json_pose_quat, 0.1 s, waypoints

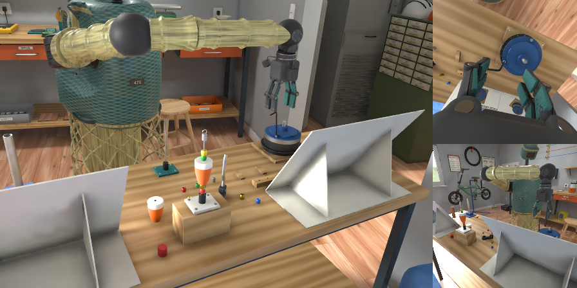R 687 298 202, 0 1 -100, 7 100 1, 67. Camera 1502 -578 613, -72 54 -44, 58 81 5
{"arm": {"position": [0.687, 0.298, 0.202], "rotation": [0.002, 0.037, 0.999, 0.005], "gripper": 0.067}}

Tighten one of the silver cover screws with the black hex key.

{"arm": {"position": [0.686, 0.298, 0.202], "rotation": [0.004, -0.180, 0.984, 0.003]}}
